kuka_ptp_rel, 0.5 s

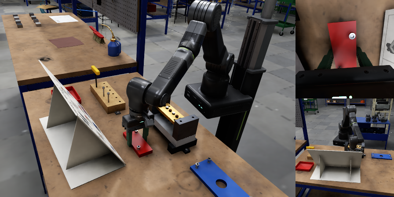R joints -33 57 62 0 61 -66, 622 284 16, 0 0 -100, 99 15 0, 56. Torso joints 457. Base. Camera 881 934 624, -35 -78 -51, -93 37 6

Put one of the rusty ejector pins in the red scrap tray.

PTP_REL {A1 -0.01, A2 -0.55, A3 -0.64, A4 0.16, A5 1.41, A6 -0.06}
GRIP(75.9)
